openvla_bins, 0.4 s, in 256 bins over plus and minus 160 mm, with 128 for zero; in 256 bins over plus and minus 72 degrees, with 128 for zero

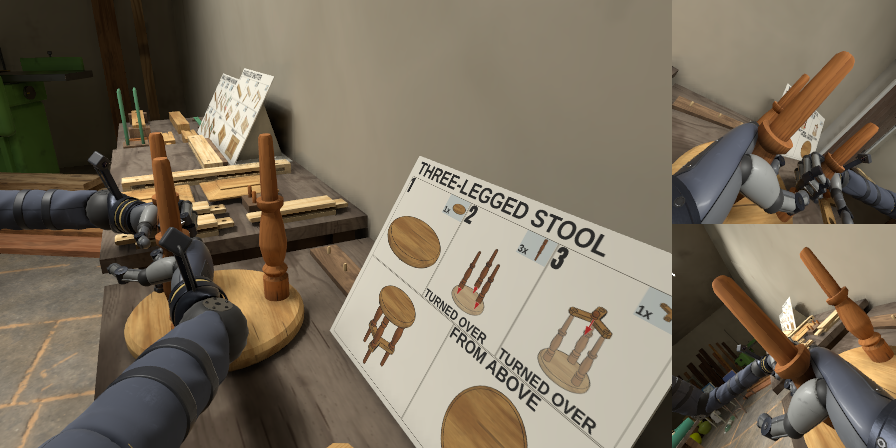R -268 46 668, -90 -3 43, 39 -48 79, 16, tips 25 3 122, 20 36 72, 6 31 76, -8 23 76, -17 24 81. L -243 20 733, 38 45 -81, -92 28 -27, 15, tips 22 -2 123, 19 -32 77, 6 -32 77, -9 -26 78, -19 -28 86. Base. Camera 437, -2 -93 -37

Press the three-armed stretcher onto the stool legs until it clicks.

128 128 128 128 128 128 44 128 128 128 128 128 128 128 128 128 128 128 128 128 128 128 117 130 125 128 149 136 39 128 128 128 128 128 128 128 128 128 128 128 128 128 128 128 128 128 128
